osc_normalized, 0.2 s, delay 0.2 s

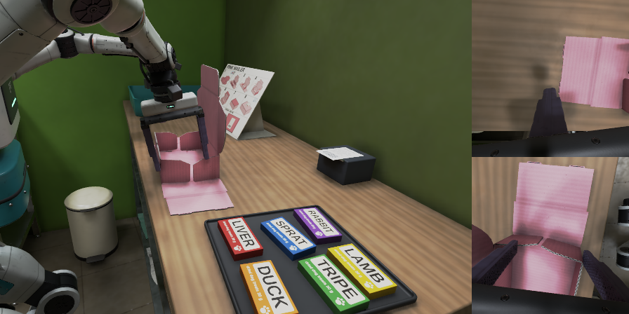R 483 -134 69, 19 0 -98, -95 24 -18, 117. L 566 278 72, 7 -4 -100, 0 -100 4, 0. Base. Camera 224 -789 358, 51 78 -37, 85 -53 5

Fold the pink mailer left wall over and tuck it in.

[0.000, 0.000, 0.000, 0.000, 0.000, 0.000, -0.83, 0.021, 0.002, -0.052, 0.011, -0.011, -0.051, 1.00, 0.000, 0.000, 0.000]
